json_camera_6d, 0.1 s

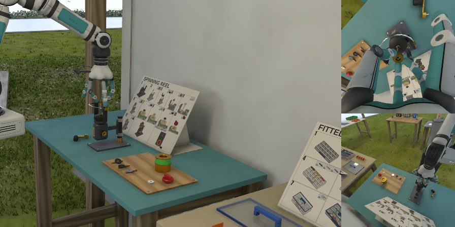R -296 -60 1898, -5 97 26, 80 -12 59, 21, tips 0 -19 146, 94 -30 143, 11 15 146, -11 15 146, -94 -30 143. Camera 655, 4 -96 -26
{"arm": {"position": [-0.296, -0.060, 1.898], "rotation": [-0.605, -0.233, 0.762, 0.795, -0.120, 0.594], "gripper": 0.021, "thumb": [0.000, -0.019, 0.146], "index": [0.094, -0.030, 0.143], "middle": [0.011, 0.015, 0.146], "ring": [-0.011, 0.015, 0.146], "little": [-0.094, -0.030, 0.143]}}

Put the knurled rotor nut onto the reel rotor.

{"arm": {"position": [-0.298, -0.040, 1.903], "rotation": [-0.605, -0.233, 0.762, 0.795, -0.121, 0.594], "gripper": 0.007, "thumb": [0.000, -0.016, 0.144], "index": [0.093, -0.030, 0.143], "middle": [0.009, 0.012, 0.145], "ring": [-0.008, 0.013, 0.144], "little": [-0.094, -0.030, 0.143]}}
